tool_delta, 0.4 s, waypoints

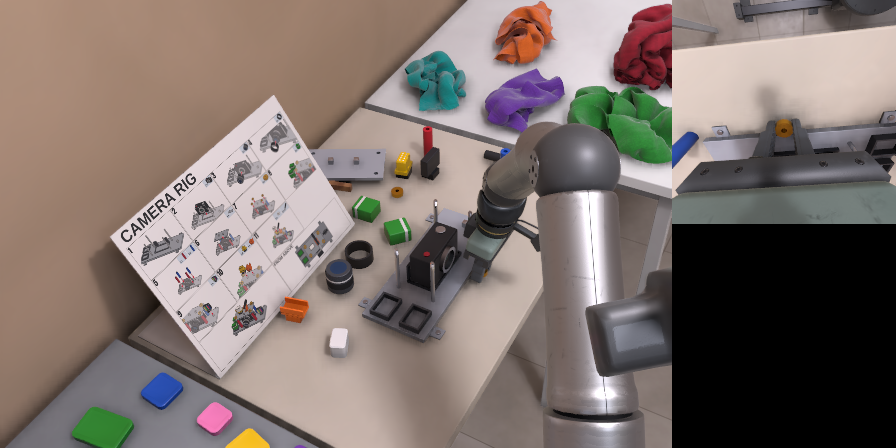R 159 1044 980, -14 99 9, -55 0 -83, 23. Base. Camera 1063, -7 68 73, 99 10 0

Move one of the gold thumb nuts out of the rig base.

R510550480505500526490
